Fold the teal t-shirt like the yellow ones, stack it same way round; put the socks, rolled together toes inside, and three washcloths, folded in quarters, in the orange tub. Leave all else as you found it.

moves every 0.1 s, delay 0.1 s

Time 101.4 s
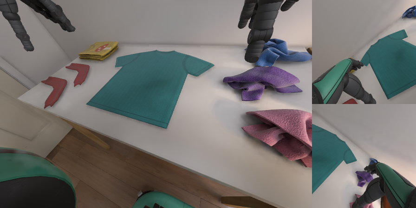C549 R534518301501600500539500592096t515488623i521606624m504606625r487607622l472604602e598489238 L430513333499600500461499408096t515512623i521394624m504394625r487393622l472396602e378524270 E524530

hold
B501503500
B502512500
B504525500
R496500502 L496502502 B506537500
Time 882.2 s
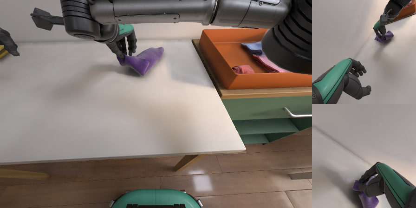C554 R470551347502596528506472596000t518537624i522552626m509551627r487547621l473549609e551508292 L399537322508599511447514416040t515480624i521426625m504426625r487425622l472423609e373536227 E500532

R495505483498498500500e500500500
R496503484498498500500e500500500
R496503486498498500500e500500500
R497503488498498500500e501500500
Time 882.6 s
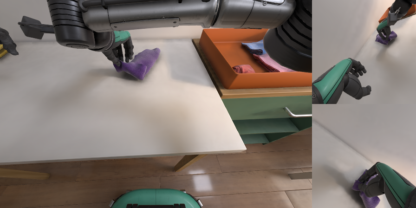C554 R468553340501597526503474597000t518537624i522552626m509551627r487547621l473549609e552508292 L399537322508599512447514416040t515480624i521426625m504426625r487425622l472423609e373536227 E500532

R498501493
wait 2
R500500500
hold
R500501498
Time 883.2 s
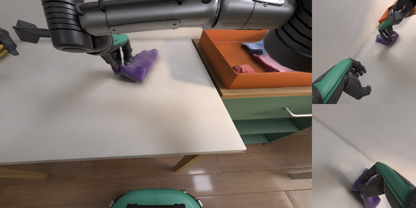C554 R467554338501597524502476597000t518537624i522552626m509551627r487547621l473549609e552508292 L399537322508599511447514416040t515480624i521426625m504426625r487425622l472423609e373536226 E500532

R498503494499502500500
R495505490499504500500
R493507486498505501500
R492509483498505501500
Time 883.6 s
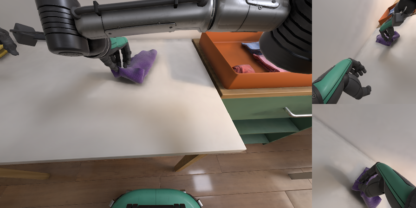C554 R466555335501597524505476597000t518537624i522552626m509551627r487547621l473549609e550508292 L399537322508599511447514416040t515480624i521426625m504426625r487425622l472423609e372536226 E500532

R492509481498505500500
R493507481497505500500
R493506481497504500500e487500498
R493506482498504500500
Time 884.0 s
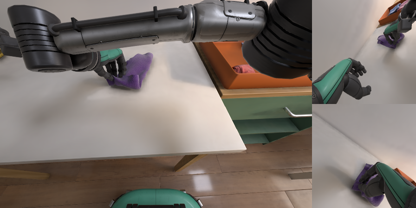C554 R463559327502598520512480597000t517537624i522552626m509551627r487548621l473549609e544510292 L399537322508599511447514416040t515480624i521426625m504426625r487425622l472423609e373536226 E500532

R494505484499503500500
R495503488499502500500
R498501493
hold
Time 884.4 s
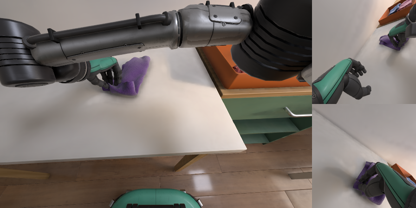C554 R460561321503598518517482597000t517537624i522552626m509551627r487548621l473549609e540511291 L399537322508599511447514416040t515480624i521426625m504426625r487425622l472423609e373536226 E500532

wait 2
R500500500
Rt502533484i497480491m496487493l500501500
Rt500519492i498492496m496497496r500508501l498508501
R500499499t498497499i500509499m496511499r498521502l498518501
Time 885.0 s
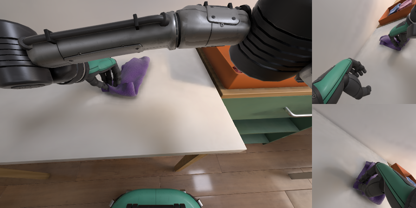C554 R460561320503598517517482597000t517537624i522552626m509551627r487548621l473549609e540511291 L399537322508599511447514416040t515480624i521426625m504426625r487425622l472423609e373536226 E500532

Rt498484500i501517500m497519499r499521501l499520500
R500499498t499482501i499517500m498516499r501514499l501517499
R500498498i499515499m498514499r502508499
Rt500495500i499506499m499506500r501505499l501506499
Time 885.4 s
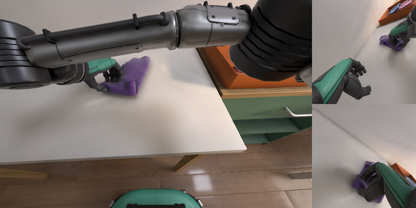C554 R460560320503598517517483597031t515523625i521569626m505569625r487569622l472571609e540511291 L399537322508599511447514416040t515480624i521426625m504426625r487425622l472423609e373536226 E500532

R499498499m500502500
Rt500501499
R500498499t500501500
hold
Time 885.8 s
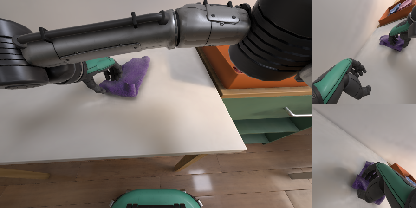C554 R460560319503598517517483597037t515521624i521573625m504573625r487573621l472575609e539510291 L399537322508599511447514416040t515480624i521426625m504426625r487425622l472423609e373536226 E500532

Ri500499500
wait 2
R500492497
R499483495500498500500
R499478494500497500500e502487497
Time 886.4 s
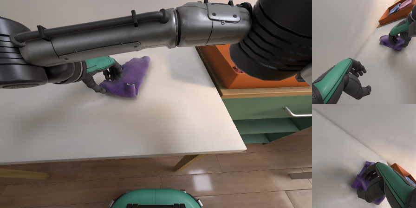C554 R460559319503598517517483597036t515521624i521572625m504572625r487573621l472575609e540510291 L399537322508599511447514416040t515480624i521426625m504426625r487425622l472423609e373536226 E500532

R500478495500497500500e505483496
R501480496499496500500e506480495
R501483498499494500500e507483496
R502484500499491500500
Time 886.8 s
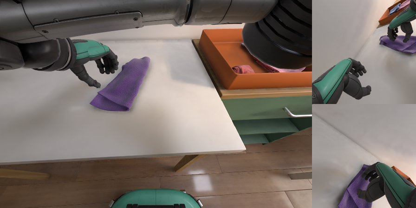C554 R459550317502599517512483598036t515521624i521572625m504572625r487573621l472575609e541504289 L399537322508599512447514416040t515480624i521426625m504426625r487425622l472423609e373536227 E500532

R503485502499488500500
R506486503499486500500
R508487504499485500500
R510488505499485500500
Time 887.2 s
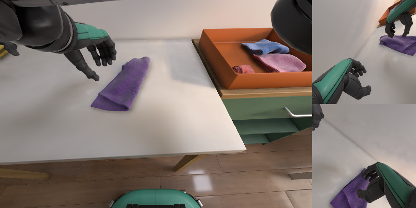C554 R461543318499599516495484599036t515521624i521572625m504572625r487573621l472575609e548500289 L399537322508599511447514416040t515480624i521426625m504426625r487425622l472423609e373536226 E500532

R512489506499485500500
R513490507499484500500
R514491508499484500500
R514492508499484500500
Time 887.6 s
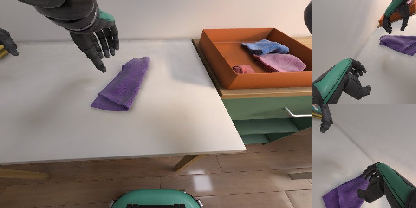C554 R465539320496599515476485596036t515521624i521572625m504572625r487573621l472575609e560502290 L399537322508599512447514416040t515480624i521426625m504426625r487425622l472423609e373536227 E500532

R514494508499484500500
R513496508498484500500
R513497507499484500500
R513498507499484499500
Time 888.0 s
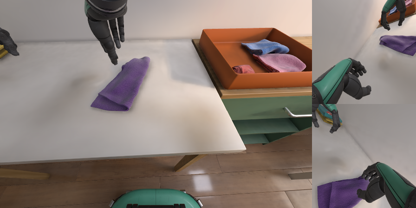C554 R471536323493599513453486587036t515521624i521572625m504572625r487573621l472575609e571506290 L399537322508599512447514416040t515480624i521426625m504426625r487425622l472423609e373536227 E500532

R512498507499484499500
R512498508498485499500
R512499507498485499500
R512498507499485499500
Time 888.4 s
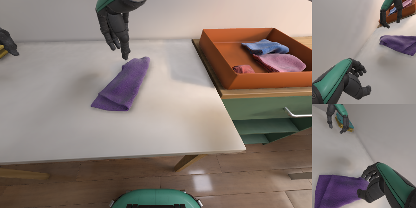C554 R477535327492599509432488572036t515521624i521572625m504572625r487573621l472575609e579510289 L399537322508599512447514416040t515480624i521426625m504426625r487425622l472423609e373536227 E500532

R512499507499486499500
R511499507499487500500
R511499507499488500500
R510499506500489499500
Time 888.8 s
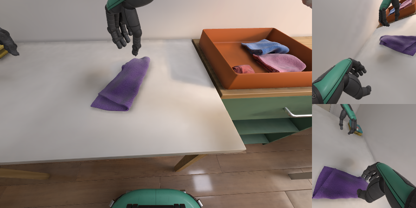C554 R481535329492599506419489558036t515521624i521572625m504572625r487573621l472575609e583515289 L399537322508599512447514416040t515480624i521426625m504426625r487425622l472423609e373536227 E500532

R509500505499490499500
R508499505499491499500
R507499504500492500500
R504500502
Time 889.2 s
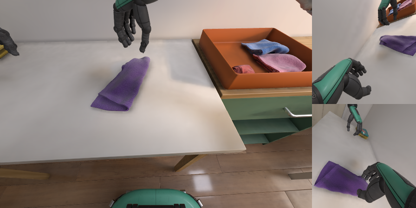C554 R486535332492600504410491543036t515521624i521572625m504572625r487573621l472575609e583517289 L399537322508599511447514416040t515480624i521426625m504426625r487425622l472423609e373536227 E500532

R502500501500499500500
R500499500
hold
R499500500
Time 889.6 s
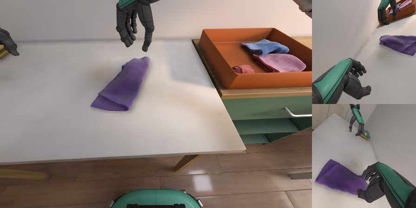C554 R487535333491600504409491540036t515521624i521572625m504572625r487573621l472575609e584518289 L399537322508599511447514416040t515480624i521426625m504426625r487425622l472423609e373536227 E500532

R495505501500501499500
R490511502499502498500e492498503
R487516502499502498500e490500504
R485519502500503498500e490502504
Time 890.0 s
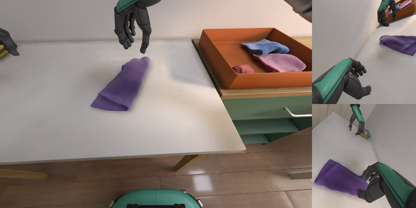C554 R484537334493600503409492541036t515521624i521572625m504572625r487573621l472575609e582518289 L399537322508599511447514416040t515480624i521426625m504426625r487425622l472423609e372536227 E500532

R485522502499503498500e489504504
R485523503499503498500
R487525503500503498500
R489526502500503499500
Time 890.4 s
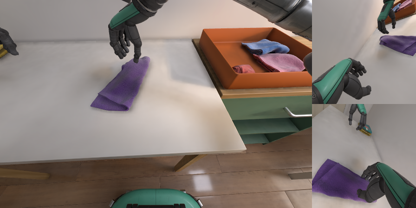C554 R478546335496600502411496545036t515521624i521572625m504572625r487573621l472575609e577519291 L399537322508599512447514416040t515480624i521426625m504426625r487425622l472423609e372536226 E500532

R491525502
R493523502
R495521501
R497517500
